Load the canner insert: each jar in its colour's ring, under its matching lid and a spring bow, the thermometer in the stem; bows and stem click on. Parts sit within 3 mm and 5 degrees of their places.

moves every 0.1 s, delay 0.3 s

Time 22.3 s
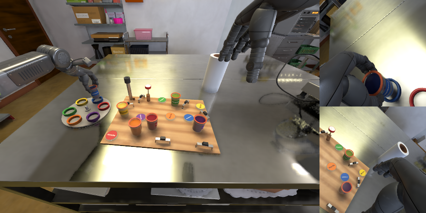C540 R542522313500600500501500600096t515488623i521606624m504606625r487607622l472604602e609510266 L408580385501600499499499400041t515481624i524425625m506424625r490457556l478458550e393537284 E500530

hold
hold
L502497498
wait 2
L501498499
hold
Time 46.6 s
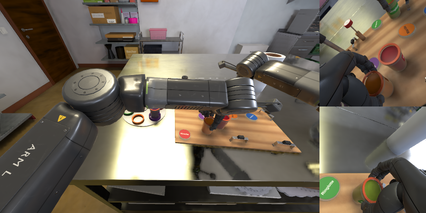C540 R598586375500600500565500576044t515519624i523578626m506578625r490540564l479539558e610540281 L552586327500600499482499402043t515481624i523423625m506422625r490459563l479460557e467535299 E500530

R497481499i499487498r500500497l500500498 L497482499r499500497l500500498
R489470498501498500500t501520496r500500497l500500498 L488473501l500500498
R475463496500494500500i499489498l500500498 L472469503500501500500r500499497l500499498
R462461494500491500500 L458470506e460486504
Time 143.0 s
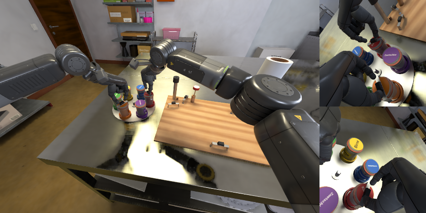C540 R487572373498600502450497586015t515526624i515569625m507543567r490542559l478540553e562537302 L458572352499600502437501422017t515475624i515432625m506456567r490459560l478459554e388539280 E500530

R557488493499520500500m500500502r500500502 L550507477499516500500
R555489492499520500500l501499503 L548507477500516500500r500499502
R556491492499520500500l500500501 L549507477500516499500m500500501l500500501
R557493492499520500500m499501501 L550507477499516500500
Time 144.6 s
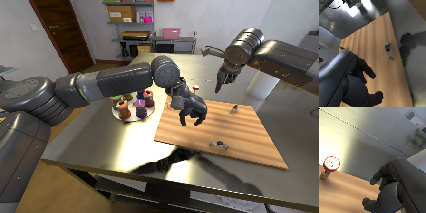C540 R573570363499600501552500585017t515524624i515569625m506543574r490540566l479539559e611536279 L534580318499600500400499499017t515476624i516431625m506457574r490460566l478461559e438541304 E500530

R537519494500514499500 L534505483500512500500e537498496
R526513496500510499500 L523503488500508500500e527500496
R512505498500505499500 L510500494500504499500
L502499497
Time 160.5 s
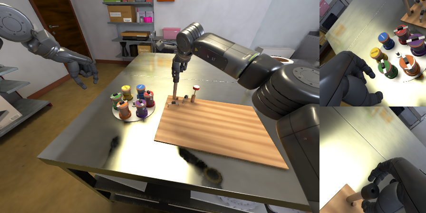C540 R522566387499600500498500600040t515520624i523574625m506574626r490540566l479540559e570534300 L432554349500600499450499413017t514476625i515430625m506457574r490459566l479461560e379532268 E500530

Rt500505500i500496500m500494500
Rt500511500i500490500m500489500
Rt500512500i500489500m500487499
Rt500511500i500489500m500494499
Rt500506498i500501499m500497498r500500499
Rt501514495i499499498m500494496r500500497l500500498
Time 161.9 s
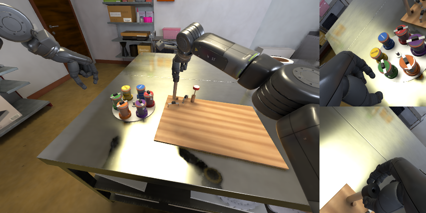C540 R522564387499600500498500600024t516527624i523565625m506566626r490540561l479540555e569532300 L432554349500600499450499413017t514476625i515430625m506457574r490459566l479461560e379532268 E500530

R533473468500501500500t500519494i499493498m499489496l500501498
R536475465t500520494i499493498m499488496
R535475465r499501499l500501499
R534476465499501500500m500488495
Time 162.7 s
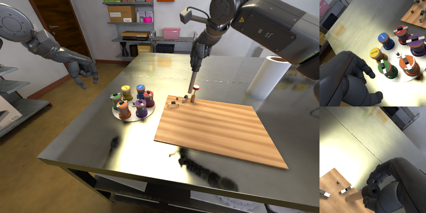C540 R542542366500600501500499600023t515527624i523565625m506567626r490541557l478542551e595523287 L432554349500600499450499413017t514476625i515430625m506457574r490459566l479461560e379532268 E500530

R529479471
R522484478
R514490486
R506495493
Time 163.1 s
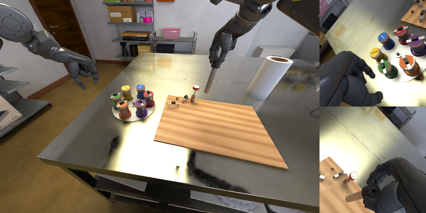C540 R556532353500600501501499600023t515527624i523565625m506567626r490543556l478542551e606521278 L432554349500600499450499413017t514476625i515430625m506457574r490459566l479461560e379532268 E500530

hold
hold
hold
B500501497
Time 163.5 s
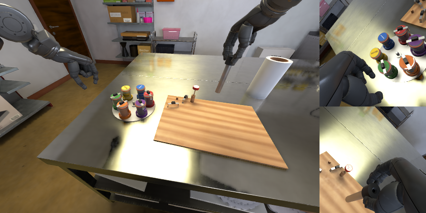C540 R561529348500600501501499600023t515527624i523565625m506567626r490543556l478542551e609521275 L432554349500600499450499413017t514476625i515430625m506457574r490459566l479461560e379532268 E500530

B500504485
B500509467
B501514451
R499498499 B501517441
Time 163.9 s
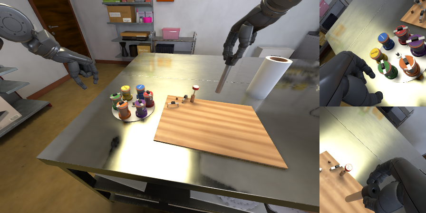C540 R560529348500600500501500600023t515527624i523565625m506567626r490543556l478542551e608521275 L432553349500600499450499413017t514476625i515430625m506457574r490459566l479461560e379532268 E500530

B501517439
B501516442
B501514451
B500509467
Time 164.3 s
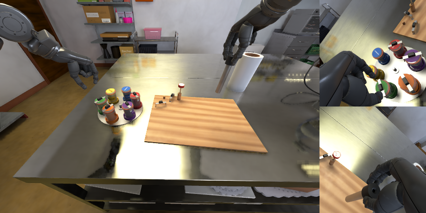C540 R561529348500600500501500600023t515527624i523565625m506567626r490543556l478542551e609521275 L432554349500600499450499413017t514476625i515430625m506457574r490459566l479461560e379532268 E500530

B500504484
hold
hold
hold
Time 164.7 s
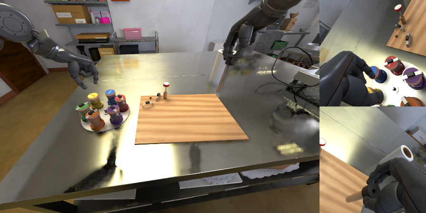C540 R561529348500600500501500600023t515527624i523565625m506567626r490543556l478542551e609521275 L432554349500600499450499413017t514476625i515430625m506457574r490459566l479461560e380532268 E500530

hold
hold
R505495494 L509503502500503500500
R510492489 L519508506500507500500
R517488483 L531514511500511500500
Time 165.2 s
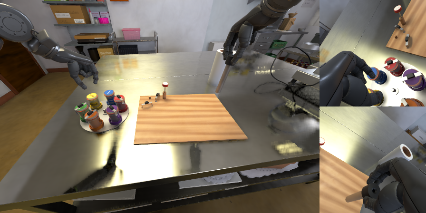C540 R561529348500600500501500600023t515527624i523565625m506567626r490543556l478542551e609521275 L432554349500600499450499413017t514476625i515430625m506457574r490459566l479461560e379532268 E500530

R520486480 L540517514500514500500
R518486482 L545520515500516500500
R513489486 L547521516501517500500e528505531
R507494492 L546522517501517500500e529506528
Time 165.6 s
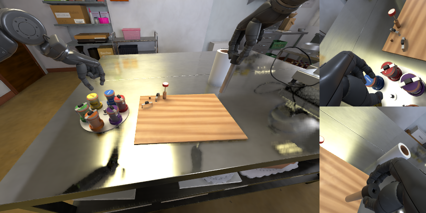C540 R565526344500600501501499600023t515527624i523565625m506567626r490543556l478542551e612521271 L441558353500600499441499419017t514476625i515430625m506457574r490459566l479461560e384533275 E500530

L546522517500517500500e534508530
L546521517500517499500e537512530
L546522516501517499500e539513528
L544523515501516500500
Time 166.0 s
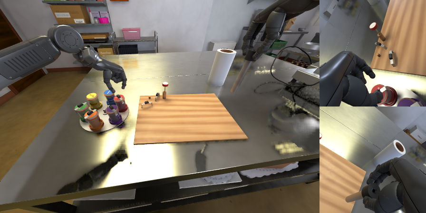C540 R570523339500600501501499600023t515527624i523565625m506567626r490543556l478542551e614520269 L460567360499600499423499436017t514476625i515430625m506457574r490459566l479461560e396536287 E500530

L539523513501514500500
L526523509500510500500
L512519504
L503512501
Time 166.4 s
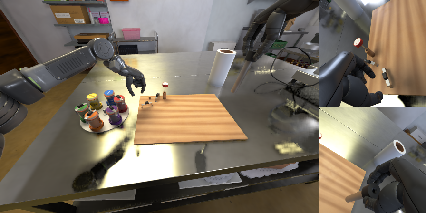C540 R569523339500600500501500600023t515527624i523565625m506567626r490543556l478542551e614521268 L478577367499600499410499456017t514476625i515430625m506457574r490459566l479461560e413542298 E500530

hold
hold
hold
hold
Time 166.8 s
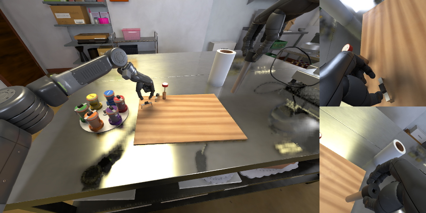C540 R570523339500600500501500600023t515527624i523565625m506567626r490543556l478542551e614521268 L483584369499600499408499461017t514476625i515430625m506457574r490459566l479461560e416545300 E500530

hold
hold
R497498499 L497499499
hold
hold
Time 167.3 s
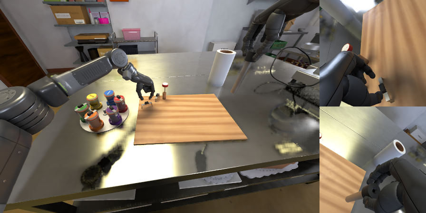C540 R570523339500600500501500600023t515527624i523565625m506567626r490543556l478542551e614521268 L483584369499600499408499461017t514476625i515430625m506457574r490459566l479461560e416545300 E500530

hold
L500506498
L501514498
L500518498
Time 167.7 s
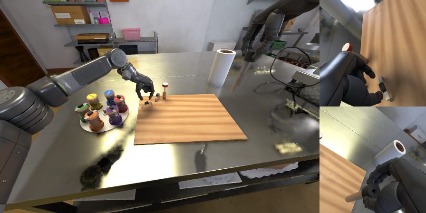C540 R569523340500600500501500600023t515527624i523565625m506567626r490543556l478542551e614520269 L483584369499600499408499461017t514476625i515430625m506457574r490459566l479461560e416545300 E500530

L500515499
Rt500520494i499494499m500487495 L499509499
hold
hold
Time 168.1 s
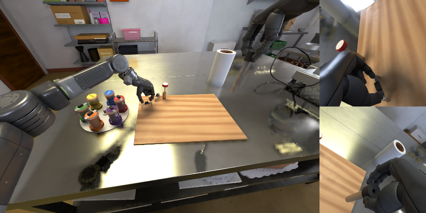C540 R569523340500600500501500600023t515527624i523565625m506567626r490543556l478542551e614520269 L483590369499600499408499461017t514476625i515430625m506457574r490459566l479461560e415549300 E500530

hold
Lt500493500i500506500
Lt501488500i501511500
Lt501495499i501504499
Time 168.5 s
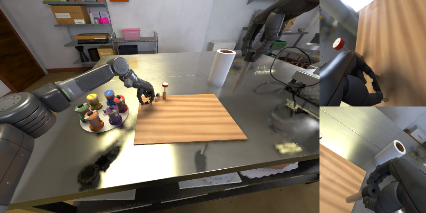C540 R569523340500600500501500600023t515527624i523565625m507567626r490543556l478542551e614520269 L483591369499600499408499461017t514476625i515430625m506457574r490459566l479461560e415549300 E500530

Lt501492498i501507498m500500499r500500498l500500498
Lt501488496i501511496m500500497r500500497
Lt501486495i502513496l501500497
L499493499t501486495i502513496m500500497r500500497
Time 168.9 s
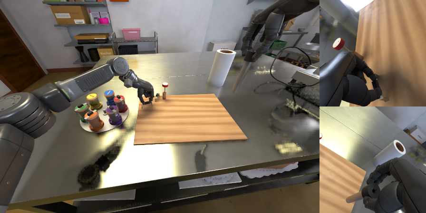C540 R569523340500600500501500600023t515527624i523565625m507567626r490543556l478542551e614520269 L483591369499600499408499461006t515468624i516437625m506457573r490459565l479461559e415549300 E500530

L499483499i502514496m500500497r500500497l501500498e502490500
L493471500500498500500m500500497r500500497l500500498e499482497
L483461501500495500500t501487496m500500497r500500497l500500498
L472455503500491500500
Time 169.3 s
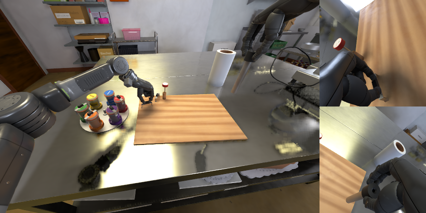C540 R569523339500600500501500600023t515527624i523565625m507567626r490543556l478542551e614520269 L483589369499600499408499461004t515466624i516438625m506456570r490459562l479461556e415547299 E500530

L466456503500488500500m500500497r500499497l500499498
L460463505500486500500
L453473507500483500500m500500497l500499498
L447486507500481500500m500499498r499499498e477491486
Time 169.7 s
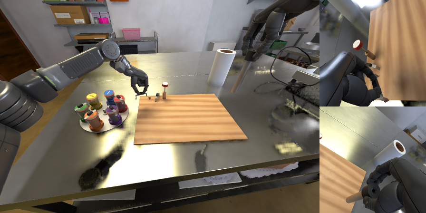C540 R569523339500600500501500600023t515527624i523565625m507567626r490543556l478542551e614520269 L474572370499600499413499451004t515467624i515438625m506456567r490459559l479460554e411539297 E500530

L446497507500481500500
L446505507500481500500m500499499r499499499l500499499
L448509507500482500500
L455510506500484501500
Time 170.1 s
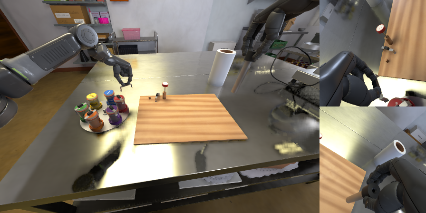C540 R569523339500600500501500600023t515527624i523565625m507567626r490543556l478542551e614520269 L454565373499600499428499431005t515467624i515438625m506456564r490458556l479459552e402535291 E500530

L466508504500488501500e490500493
L479504502500492501500
L491500500
L498499499500499500500
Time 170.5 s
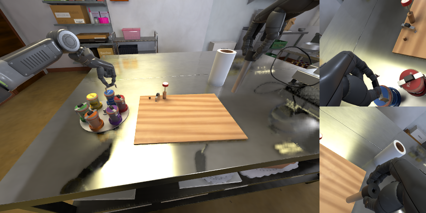C540 R569523339500600500501500600023t515527624i523565625m507567626r490543556l478542551e614520269 L436570376499600498445498417005t515467624i515438625m507455563r490458556l478458551e395537286 E500530

hold
hold
hold
Rt502520494m499487494
L501499499
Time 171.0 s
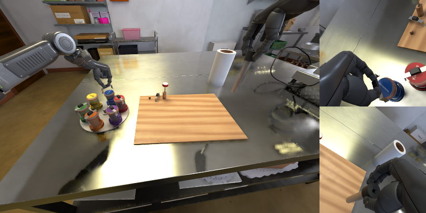C540 R569523339500600500501500600023t515527624i523565625m507567626r490543556l478542551e614520269 L433570377499600498448498415005t515467624i515438625m507455563r490458556l478458551e394537286 E500530

hold
L501499499
hold
hold
L500499498501500499500
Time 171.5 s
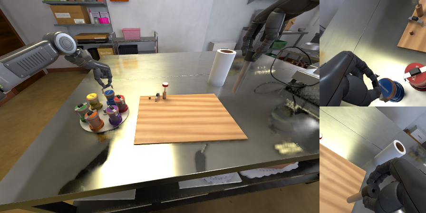C540 R569523339500600500501500600023t516527624i523565625m506566625r490543556l478542551e614520269 L433570377499600498448498415005t515467624i515438625m507455563r490458556l478458551e395537286 E500530

L499500498502500499500
L499501498503500499500
L499501498503500498500
L500503498
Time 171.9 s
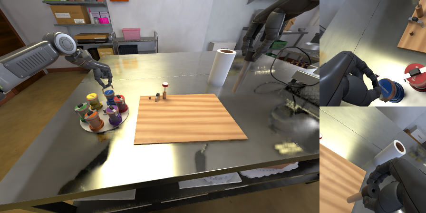C540 R569523339500600500501500600023t516527624i523565625m506566625r490543556l478542551e614520269 L433570377500600500448500415005t515467624i515438625m507455563r490458556l478458551e394537285 E500530

L499506498501500499500
L500511499
Rt500520494 L500515499
L500516499
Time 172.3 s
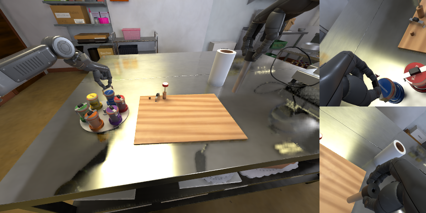C540 R569523339500600500501500600023t516527624i523565625m506566625r490543556l478542551e614520269 L433572376502600502448503415005t515467624i515438625m507455563r490458556l478458551e392539284 E500530

L500514499501500500500
L500512499
L499514498
L499514499499500500500
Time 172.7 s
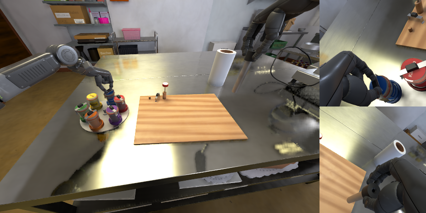C540 R569523339500600500501500600023t515527624i523565625m506566625r490543556l478542551e614520269 L433578377502600503448504415005t515467624i515438625m507455563r490458556l478458551e390542284 E500530

L499514499
hold
hold
hold
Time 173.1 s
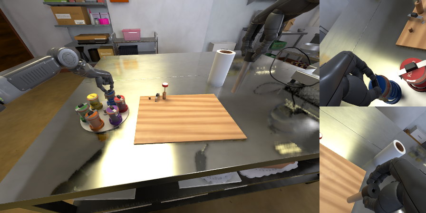C540 R569523340500600500501500600023t515527624i523565625m506566625r490543556l478542551e614521270 L433578378503600505448505415004t515466623i515437625m507455563r490458556l478458551e390543285 E500530

L499508499
L499503499
L499499499
L499495499
L499494498
hold
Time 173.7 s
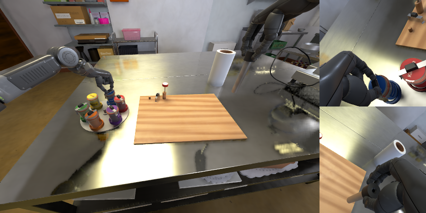C540 R569523340500600500501500600023t515527624i523565625m506566625r490543556l478542551e614520269 L433578377502600503448504415004t515466623i515438625m507455563r490458556l478458551e390542284 E500530

Lt501485495r500499500
hold
hold
hold
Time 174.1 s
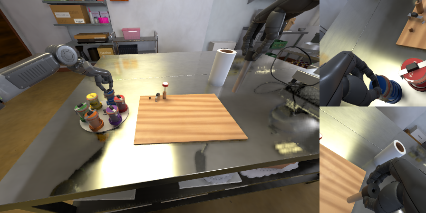C540 R569523339500600500501500600023t515527624i523565625m506566625r490543556l478542551e614520269 L433577376502600503448504415005t515466624i515438625m507455563r490458556l478458551e390542283 E500530

L501500499t501492498i501507498
Rt499520494i500494498m499488495 L501502499t501500500i500501500
Lt500501500i500499500
L500499499t500501500i500498500
